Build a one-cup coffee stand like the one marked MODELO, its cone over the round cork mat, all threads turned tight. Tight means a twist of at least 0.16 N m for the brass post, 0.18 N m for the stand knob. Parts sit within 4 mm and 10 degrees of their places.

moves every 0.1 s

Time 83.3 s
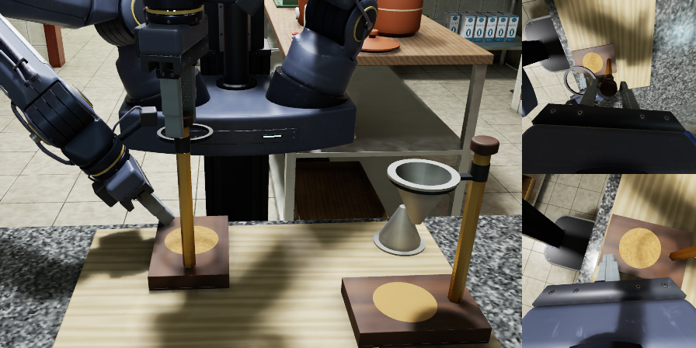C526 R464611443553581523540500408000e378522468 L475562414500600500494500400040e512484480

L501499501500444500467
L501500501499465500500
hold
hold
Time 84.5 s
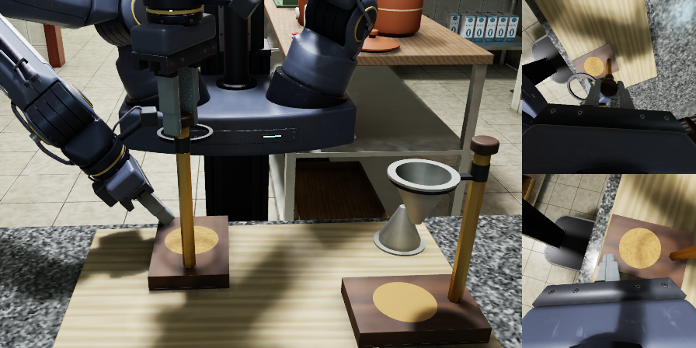C526 R464611443553581523540500408000e378522468 L475562414500600500449500414028e514484480

L501499501500559500500
L501500501501559500500
L501500501501559500500
L501500501500559500500
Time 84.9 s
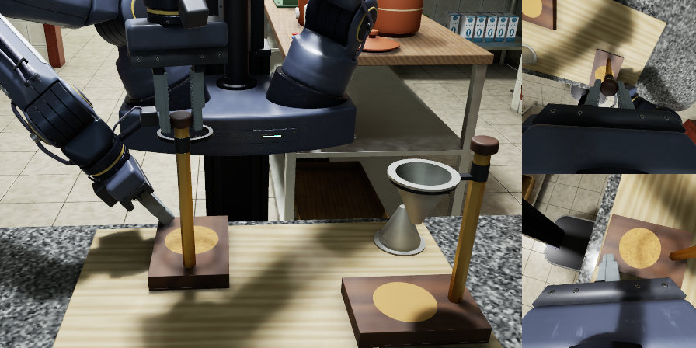C526 R464611443553581523540500408000e378522468 L475562414500600500401500483028e519485476

L501500501500559500500
L501500501500560500500
L501500501500560500500
L501500501500560500500
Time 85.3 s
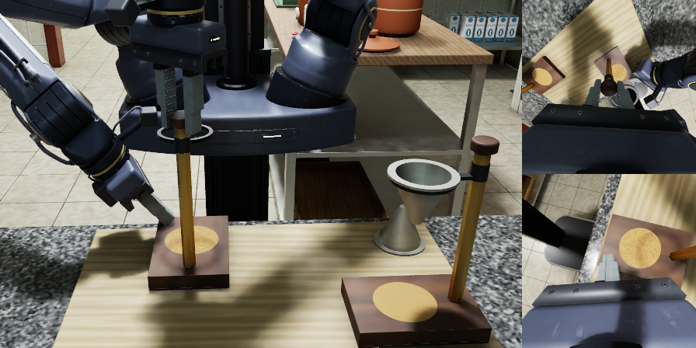C526 R464611443553581523540500408000e378522468 L475562414500600500424500565028e524486473

L501500501500559500500
L501500501500559500500
L501500501500561500500
L501500501500560500500
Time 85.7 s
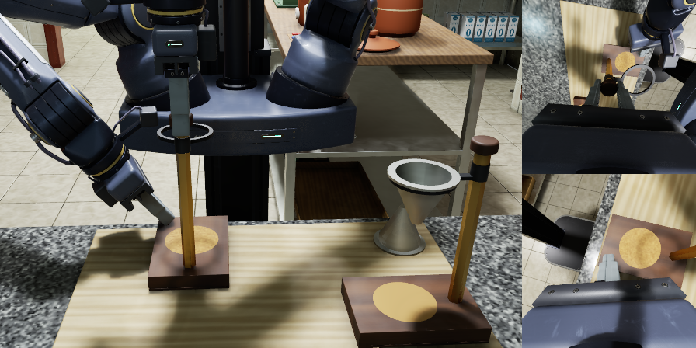C526 R464611443553581523540500408000e378522468 L475562414500600500500500600028e528489470

L501500501500560500500e511510490
L501500501500560500500
L501500501500561500500
L501500501500561500500
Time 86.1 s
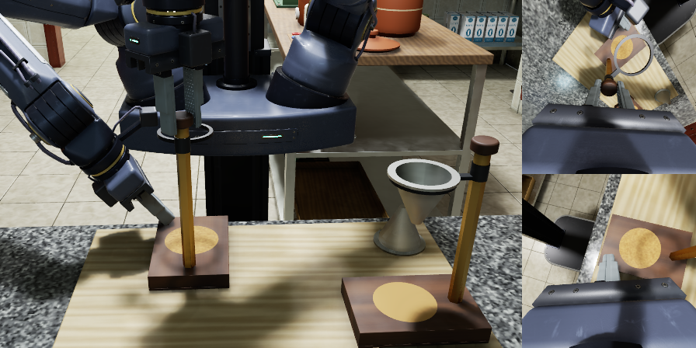C526 R464611443553581523540500408000e378522468 L475562414500600500569500572028e532492466

L501500501500560500500
L501500501500560500500
L501500501500555500511
L501500501500536500500
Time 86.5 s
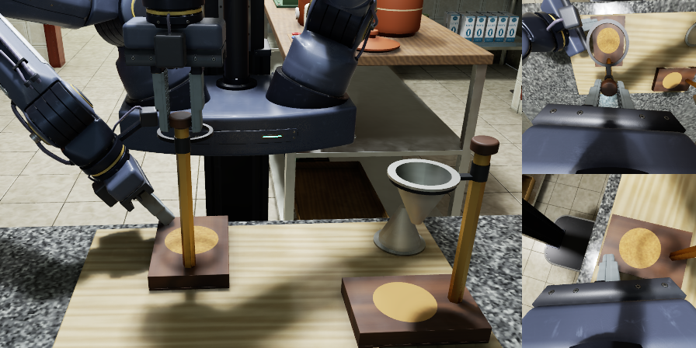C526 R464611443553581523540500408000e378522468 L475562414500600500599500488028e535495464

hold
hold
hold
hold
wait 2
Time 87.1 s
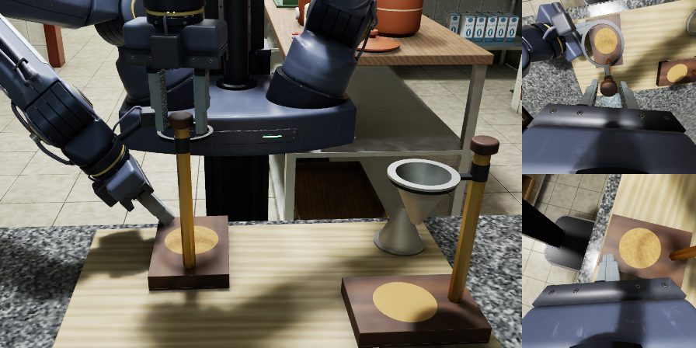C526 R464611443553581523540500408000e378522468 L475562414500600500599499484039e536496463

L500499501500476500500
L500499501500452500500
L501499501500442501500
L501499501500441501500
